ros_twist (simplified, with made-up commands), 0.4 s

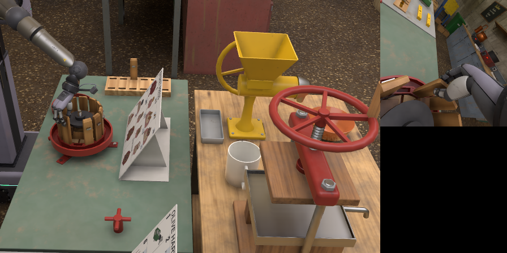R 384 -611 176, -1 -3 -100, -62 -78 3, 9, tips 12 27 105, 20 46 106, 5 49 104, -8 36 48. Base. Camera 756 -2003 1225, 6 79 -60, 100 -3 6

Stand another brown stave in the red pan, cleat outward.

twist: {linear: {x: 0.000, y: -0.001, z: -0.024}, angular: {x: 0.00, y: 0.00, z: 0.00}}
gripper: {position: 0.000}
thumb: {thumb_x: -0.002, thumb_y: -0.008, thumb_z: 0.001}
index: {index_x: 0.002, index_y: 0.005, index_z: 0.002}
middle: {middle_x: 0.000, middle_y: 0.000, middle_z: 0.000}
ring: {ring_x: 0.000, ring_y: 0.000, ring_z: 0.000}
cmd_vel: {linear: {x: 0.000, y: 0.000}, angular: {z: 0.000}}
